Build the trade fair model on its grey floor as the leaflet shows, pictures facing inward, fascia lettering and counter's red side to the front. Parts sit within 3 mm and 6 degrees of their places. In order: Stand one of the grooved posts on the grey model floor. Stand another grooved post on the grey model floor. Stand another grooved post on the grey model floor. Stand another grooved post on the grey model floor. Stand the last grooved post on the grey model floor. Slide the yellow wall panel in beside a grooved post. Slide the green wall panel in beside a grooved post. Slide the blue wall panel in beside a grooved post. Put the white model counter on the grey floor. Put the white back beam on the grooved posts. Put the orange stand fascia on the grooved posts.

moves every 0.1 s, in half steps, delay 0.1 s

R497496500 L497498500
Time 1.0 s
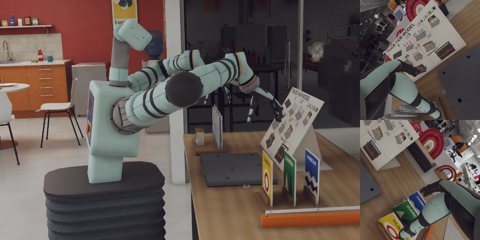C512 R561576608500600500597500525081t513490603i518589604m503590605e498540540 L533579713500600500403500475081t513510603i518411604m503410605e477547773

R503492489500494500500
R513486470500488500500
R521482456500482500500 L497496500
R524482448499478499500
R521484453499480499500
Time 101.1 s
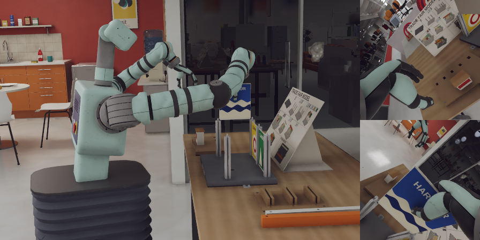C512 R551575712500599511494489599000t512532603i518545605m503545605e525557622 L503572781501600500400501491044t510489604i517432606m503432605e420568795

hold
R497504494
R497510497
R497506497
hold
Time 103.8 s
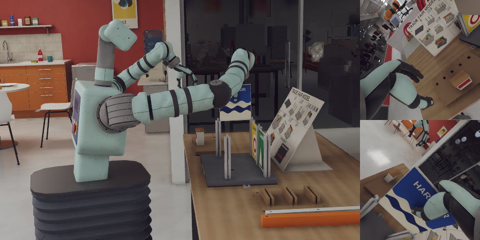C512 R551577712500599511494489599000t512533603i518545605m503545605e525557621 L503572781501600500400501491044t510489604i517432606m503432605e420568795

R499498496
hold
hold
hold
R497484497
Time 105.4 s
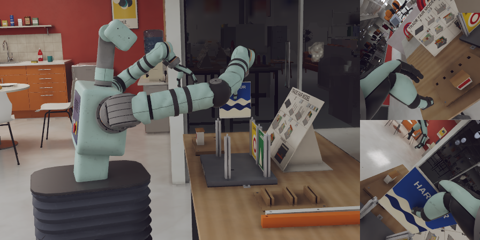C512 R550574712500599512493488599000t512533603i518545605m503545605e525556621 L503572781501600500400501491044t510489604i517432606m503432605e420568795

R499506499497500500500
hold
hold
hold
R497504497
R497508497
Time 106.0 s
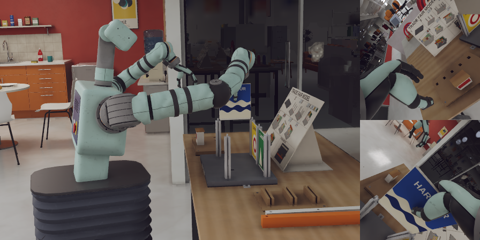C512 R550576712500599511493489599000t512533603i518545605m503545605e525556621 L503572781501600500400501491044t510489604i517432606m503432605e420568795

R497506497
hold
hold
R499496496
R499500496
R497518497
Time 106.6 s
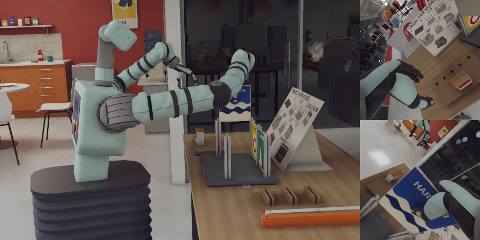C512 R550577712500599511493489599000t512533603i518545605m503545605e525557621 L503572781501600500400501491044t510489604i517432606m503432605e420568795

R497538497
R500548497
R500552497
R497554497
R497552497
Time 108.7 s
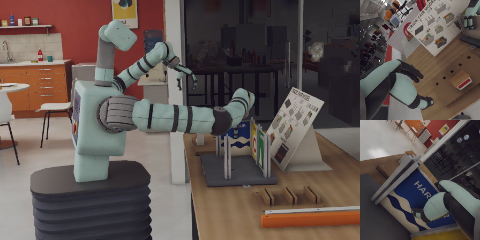C512 R551614712500599510494490599016t511523603i518552605m503552604e525578618 L503572781501600500400501491044t510489604i517432606m503432605e420568795

Rt500496501i500509500m500509501
Rt500501502m500506502
Rt501503502i501503501
Rt500503501
hold
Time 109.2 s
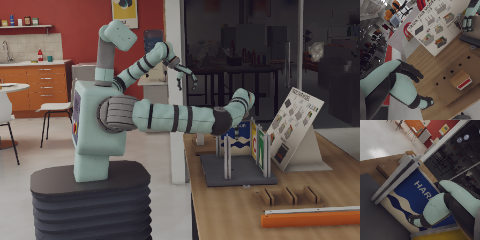C512 R551613712500599510494490599032t510517604i518561605m503562605e525578618 L503572781501600500400501491044t510489604i517432606m503432605e420568795

hold
hold
R499468499 L506520489t502506500i500494500m500494500
R501436499 L514546477500502500500t502510500i500490500m500490500
R500414497 L523564469500504500500
R497402494 L528576463500506500500e527560493
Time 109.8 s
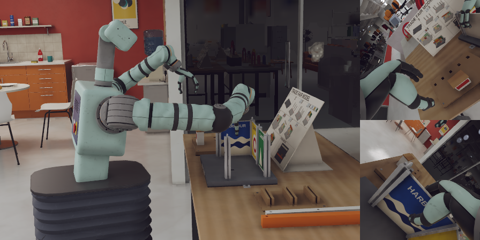C512 R551602712500599510494490599031t510518604i518561605m503562606e526572618 L507581778501600500400501492061t512497604i518424606m503424605e422574795

R500406477500502500500 L531582460e531568489
R501418456500506500500 L530580459500504500500e533566484
R502444436499518501500 L527572462500504500500
R503468418499528501500 L523562466501504499500
R504480405497532503500 L517548475
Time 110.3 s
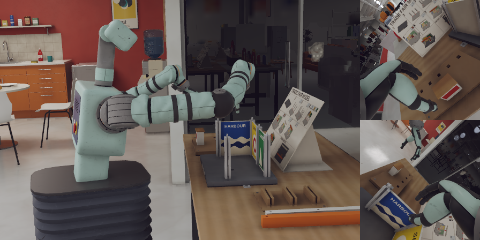C512 R551584702501600510504490599031t510518604i518561605m503562606e526561605 L514601769500600499400500496064t512499604i517422606m503422605e429590791

R504484397497532503500 L511532480500502500500
R504486397497530503500 L504514490
R504486397497530503500e475476412 L500502497
R506486395496530504500e466472412 L499498499
R504486394496532504500e463476421
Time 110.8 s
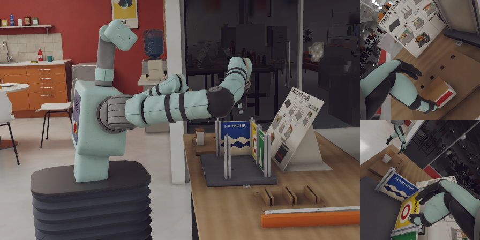C512 R553580671502600507536492593031t510518604i518561605m503562606e520554579 L517608766500600500400500497064t512499604i517422606m503422605e430593790

R506486395496532501500
R506486395496530501500
R506484395497530503500
R504484397497532503500
R504486397496532504500
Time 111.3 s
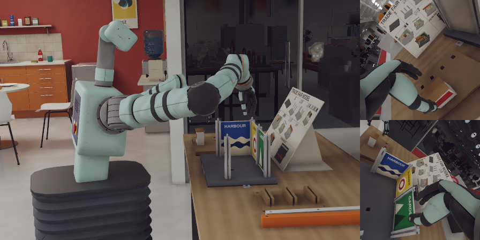C512 R555577645502600505560495580031t510518604i518561605m503562606e506549558 L517608766500600500400500497064t512499604i517422606m503422605e430593790

R506486395496530504500
R506486395496530501500
R506486398496530501500
R504486405496528501500
R504486417496526501500
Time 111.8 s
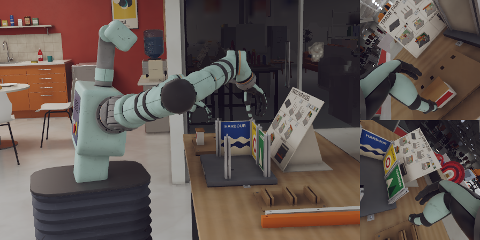C512 R557573614501600501582498557031t510518604i518561605m503562606e489545546 L517608765500600500400500497064t512499604i517422606m503422605e430593790

R502488436497520503500
R500492455499514501500
R500494477
hold
hold
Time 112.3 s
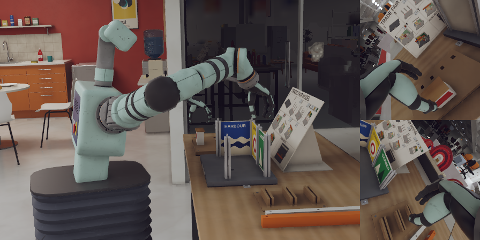C512 R558572604500600500588500548031t510518604i518561605m503562606e484544543 L517608765500600500400500497064t512499604i517422606m503422605e430593790

R497498500
L497500500
L497516500
L499534501
L499544501e494538486
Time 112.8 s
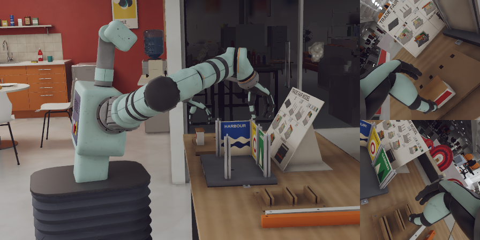C512 R557572604500600500588500548031t510518604i518561605m503562606e484544543 L517614766500600500400500497064t512499604i517422606m503422605e429596789

L499546499
L497542500
L497532500
L499516499
hold
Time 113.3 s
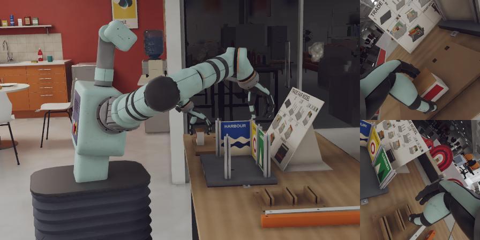C512 R557572604500600500588500548031t510518604i518561605m503562606e484544543 L517623766500600500400500497064t512499604i517422606m503422605e427603787

R497496500500502500500
L497496500
hold
Lt501493500i500506499m500506500
Lt503483500i500518499m500515500
Lm500515500
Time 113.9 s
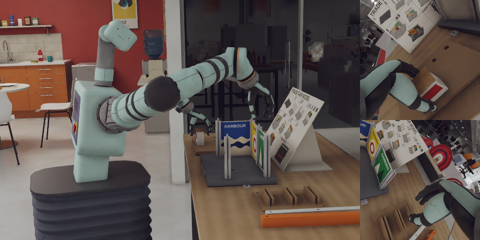C512 R557572604500600500588500547031t510518604i518561605m503562606e484543543 L517623766500600500400500497051t513492605i517430605m503428605e427603787

Lm500512500
Li500503500
hold
Li500502501
Lt499498501i500501501m501501500
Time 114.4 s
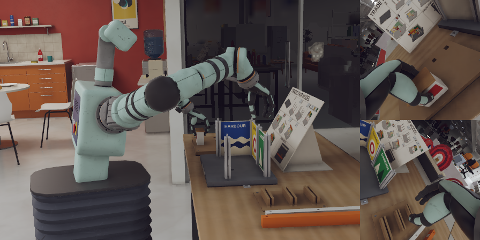C512 R557572604500600500588500547031t510518604i518561605m503562606e484543543 L517623766500600500400500497031t515483605i517440606m503439605e427603787

Lt499497500
Lt499496500i501502499m501502499
hold
Lt499496499i501503498m500503499
Lm499503499
L497492500t498495498i499502498
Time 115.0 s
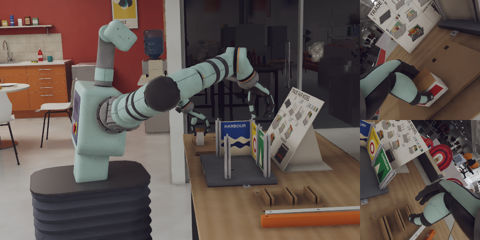C512 R557572604500600500588500547031t510518604i518561605m503562606e484543543 L517622766500600500400500497029t514482605i519441604m504440605e427603787

L499472499i498502500m498502500
L499450493t498494498i498501501
L497450469
R499498499 L496464439
L497480415e542498489
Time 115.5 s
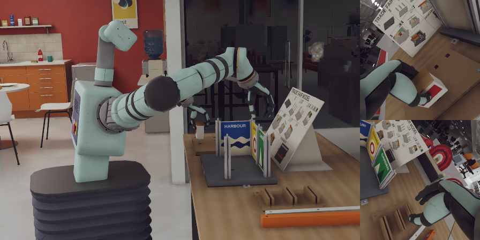C512 R557572604500600500588500547031t510518604i518561605m503562606e484543543 L517613759500600500400500497029t512481604i516439605m502440606e432597788

L497490401e552506482
L497496395e558504479
L496498394e565502475
L496496394e569500468
L497496395e574500461
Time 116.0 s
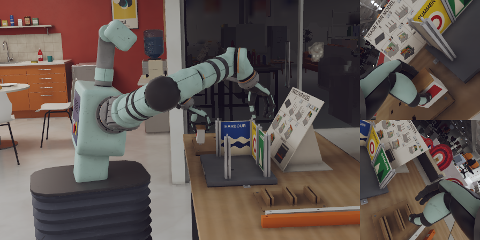C512 R558572604500600500588500547031t510518604i518561605m503562606e484543543 L516613730500600500400500497029t512481604i516439605m502440606e448598782

L499498397e576498452
L500500395e578498445
L500498395e576494438
L500498395e572492431
L500498395e567490425
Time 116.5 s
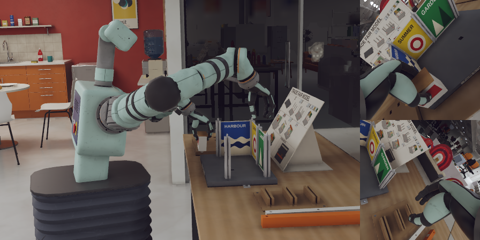C512 R558572604500600500588500547031t510518604i518561605m503562606e484543543 L517613700500600500400500497029t512481604i516439605m502440606e470596766

L502500397e562490421
L510500400e555492417
L524500405e545498412
L547502417
L565506429
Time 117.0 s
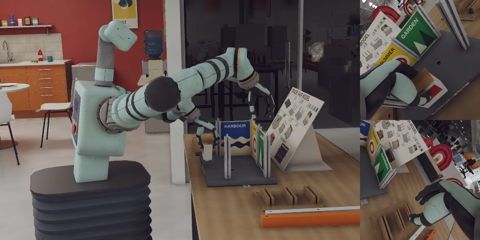C512 R558572603500600500588500547031t510518604i518561605m503562606e484543543 L526615671499600501400499497029t512481604i516439605m502440606e484593742

L575504451
L575502470
L561502485
L542502492
L521498499
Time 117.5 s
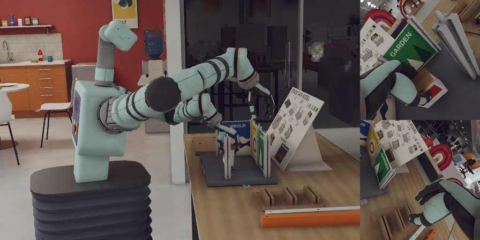C512 R558572604500600500588500547031t510518604i518561605m503562606e484543543 L541617663499600500400499497029t512481604i516439605m502440606e488592729

hold
hold
hold
hold
L499496501
L497500500499500496500
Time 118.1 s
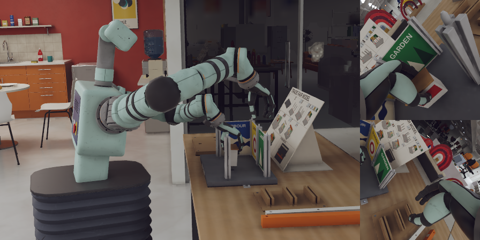C512 R558572604500600500588500547031t510518604i518561605m503562606e484543543 L542617664500600500400500497029t512481604i516439605m502440606e488592729

L494504500497500489500
L493504499497500489500
L494502500
L497504500
L499506501
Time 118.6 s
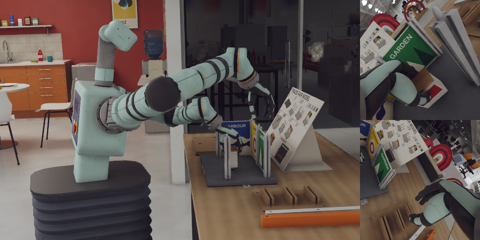C512 R558572604500600500588500547031t510518604i518561605m503562606e484543543 L542619663506600498400506497029t512481604i516439605m502440606e486594730

L499508501
L496510501
L496512501
L497510503
L497506503
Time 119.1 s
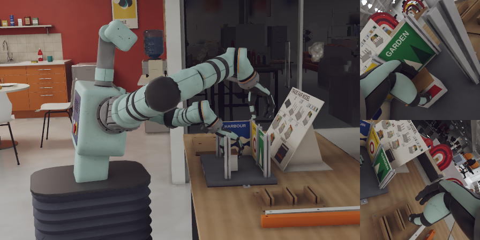C512 R558572604500600500588500547031t510518604i518561605m503562606e484543543 L542622663506600498400506497029t512481604i516439605m502440606e486596730

L497500500
hold
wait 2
Lt497514500i500487500m499487500
Lt496522500i499480500m499484501
Lt496521500i499480499m500484500
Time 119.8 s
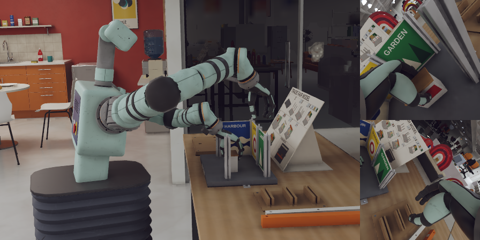C512 R558572604500600500588500547031t510518604i518561605m503562606e484543543 L542623663506600498400506497040t511486604i516433606m501434606e486596730

Lt498510500i500490499m501490499
Lt500501500i501500500m502497499
Lt501496500i502504500m502501499
hold
hold
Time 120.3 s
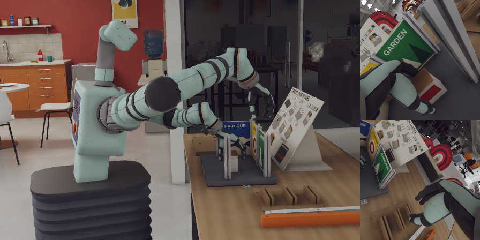C512 R558572604500600500588500547031t510518604i518561605m503562606e484543543 L542623663506600498400506497063t509498604i517423605m503423605e486596730

hold
hold
R503506494500510500500 L499466501
R511516486500520500500 L499432501
R516522482500528500500 L497410500e518448493
R518528479499534499500 L496398501e523420503
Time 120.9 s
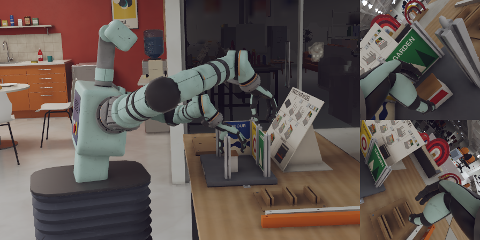C512 R560575601500600501594500535031t510518604i518561605m503562606e484544543 L542611663506600498400506497062t509497604i518423605m503423605e488590730

R520528480499534499500 L493396516e518416516
R518528482500534500500 L486402534
R518528482500536500500 L477428562
R520528480499536499500 L469456588501498501500
R520528480499536499500 L465472600
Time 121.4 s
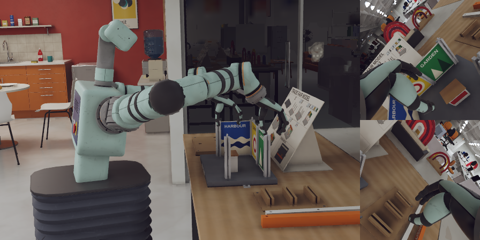C512 R567585594500600500600500502031t510518604i518561605m503562606e487546544 L538589676506600498400506497062t509497604i518423605m503423605e489574742

R517528480499534499500 L464480603500498503500e467500583
R518528479499534499500 L464482603501498504500e460502582
R518530479499536499500 L465482600501498504500e455500579
R518528479499536499500 L466482602e448500578
R518528479500534500500 L464484603501498504500e442502575
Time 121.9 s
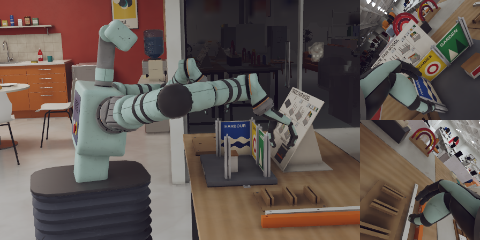C512 R573594588500600500595500468031t510518604i518561605m503562606e493549547 L529584704505600498400505495062t509497604i518423605m503423605e477574765

R520528480500534500500 L463484605e438502568
R520528480499536499500 L464482603503498503500e433504564
R518528479499534499500 L464482603e431504558
R518528479499534499500 L464482603500498503500e428506552
R518530479499536499500 L464484603500496503500e426506545
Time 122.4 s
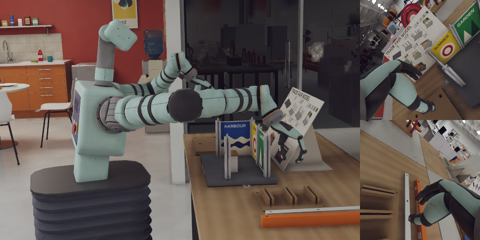C512 R579603582500600500579500438031t510518604i518561605m503562606e500553551 L520580732503600499400503494062t509497604i518423605m503423605e457575783

R520528480499536499500 L464484603e426504539
R518528479500534500500 L464484603503498503500e429506534
R518528479500534500500 L464482603e435506525
R520528477499534499500 L464482603501498504500e436506521
R520530480499534499500 L463484602e445506515
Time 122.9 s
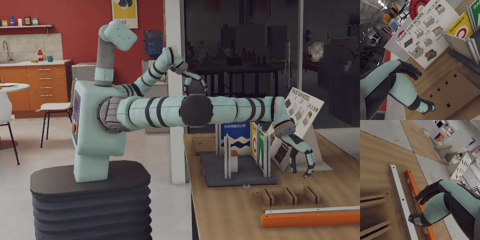C512 R585611576500600500554500416031t510518604i518561605m503562606e507558558 L510575760502600499400502493062t509497604i518423605m503423605e438576792

R518530479499534499500 L466484596e455506511
R520528477499534499500 L470486586501496501500e463504508
R521530479500536500500e530518544 L477490568
R521530479500536500500 L484492547
R518524479499532499500 L490494524
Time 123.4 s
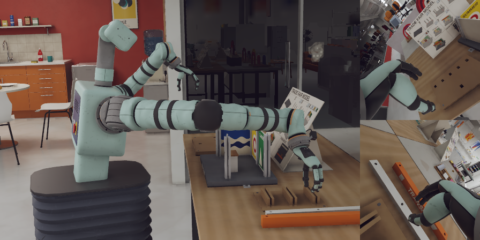C512 R592621570500600500519500402031t510518604i518561605m503562606e516564568 L504572781501600499400501491062t509497604i518423605m503423605e428577794

R514524480499528499500
R511518486499520499500 L497498500501500501500
R507510490500514497500
R501502496
R499498499500502500500
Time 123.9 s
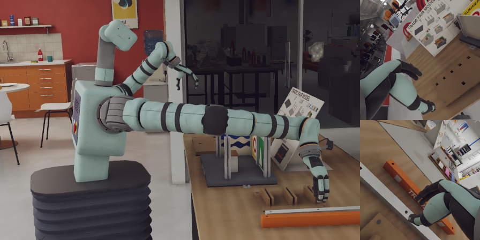C512 R594626567500600500504500400031t510518604i518561605m503562606e520569576 L503572781500600500400500491062t509497604i518423605m503423605e427577794

hold
hold
hold
hold
R496496501
R494496503
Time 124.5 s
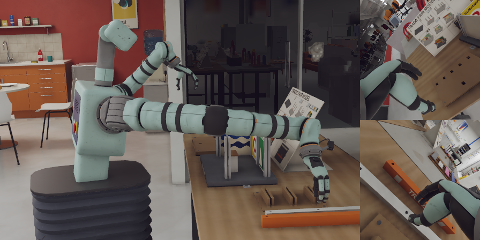C512 R594625567500600500504500400031t510518604i518561605m503562606e520569577 L503572781500600500400500491062t509497604i518423605m503423605e427577794

hold
hold
hold
R497512500
R494528500
R494532500
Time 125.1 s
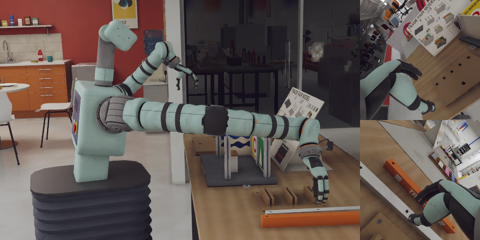C512 R594628567500600500504500400031t510518604i518561605m503562606e520570577 L503572781500600500400500491062t509497604i518423605m503423605e427577794

R496532499
R496528499
R497522500
R497512500
hold
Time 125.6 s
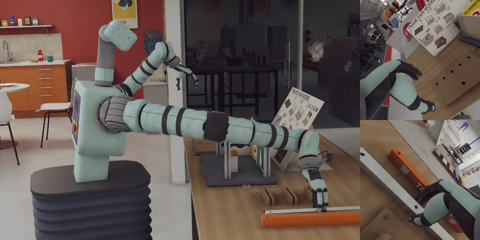C512 R594636567500600500504500400031t510518604i518561605m503562606e520575578 L503572781500600500400500491062t509497604i518423605m503423605e427577794

hold
hold
Rt501506500i500493500m500493500
hold
hold
hold
